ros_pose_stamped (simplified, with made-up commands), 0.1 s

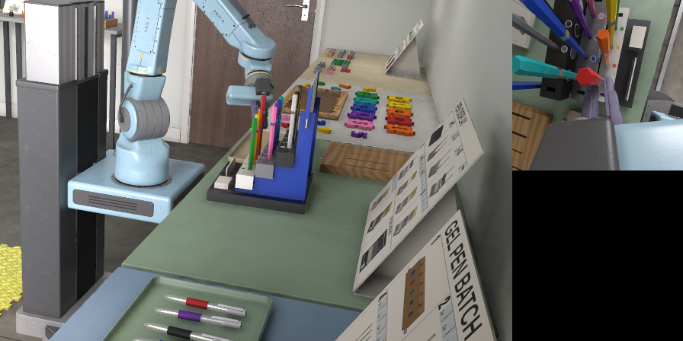R 415 -174 139, 27 -63 -73, -92 -40 0, 8. Base. Camera 667 -1573 494, -17 93 -31, 97 21 9
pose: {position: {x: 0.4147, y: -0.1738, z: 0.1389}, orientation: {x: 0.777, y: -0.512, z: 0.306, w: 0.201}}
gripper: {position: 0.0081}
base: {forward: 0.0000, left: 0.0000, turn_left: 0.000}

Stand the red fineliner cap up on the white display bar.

pose: {position: {x: 0.4148, y: -0.1737, z: 0.1336}, orientation: {x: 0.778, y: -0.511, z: 0.305, w: 0.202}}
gripper: {position: 0.0004}
base: {forward: 0.0000, left: -0.0001, turn_left: 0.000}
